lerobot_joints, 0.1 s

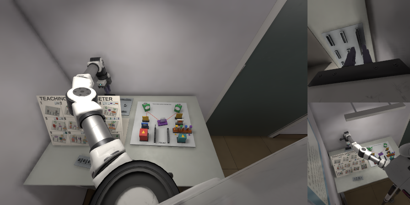R joints -25 95 110 38 72 82 -77, 938 82 99, 0 0 -100, 91 -41 0, 21. Torso joints 683. Base. Head -20 48. Camera 244 -27 653, 63 -23 -74, -34 -94 0
{"j1.pos": -24.6, "j2.pos": 94.8, "j3.pos": 109.5, "j4.pos": 38.2, "j5.pos": 71.6, "j6.pos": 82.1, "j7.pos": -77.4, "grip.pos": 19, "t1.pos": 683.4, "forward.pos": 0.0, "left.pos": 0.0, "turn_left.pos": 0.0, "pan.pos": -20.0, "tilt.pos": 47.9}

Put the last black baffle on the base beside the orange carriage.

{"j1.pos": -24.3, "j2.pos": 94.3, "j3.pos": 109.7, "j4.pos": 37.4, "j5.pos": 71.9, "j6.pos": 81.7, "j7.pos": -76.9, "grip.pos": 19, "t1.pos": 683.4, "forward.pos": -0.1, "left.pos": 0.0, "turn_left.pos": 0.0, "pan.pos": -20.0, "tilt.pos": 47.9}
